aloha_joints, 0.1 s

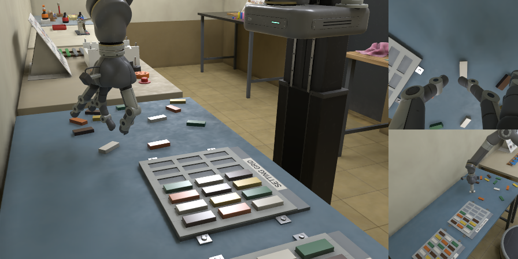R joints -1 53 9 92 -25 41 69, 648 76 79, 1 -1 -100, 47 -88 1, 21, tips 0 -23 176, 30 125 157, 0 21 178, -30 124 157. Torso joints 917. Base. Camera 900 965 419, -44 -82 -37, -88 47 0
[-0.017, 0.930, 0.162, 1.604, -0.432, 0.724, 1.205, 0.14, 0.000, -0.023, 0.176, 0.030, 0.125, 0.157, 0.000, 0.021, 0.178, -0.030, 0.124, 0.157, 0.917, 0.000, 0.000, 0.000]

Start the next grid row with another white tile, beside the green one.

[0.027, 0.978, 0.171, 1.547, -0.453, 0.737, 1.109, 0.14, 0.000, -0.024, 0.176, 0.030, 0.124, 0.157, 0.000, 0.022, 0.178, -0.030, 0.125, 0.157, 0.917, 0.000, 0.000, 0.000]
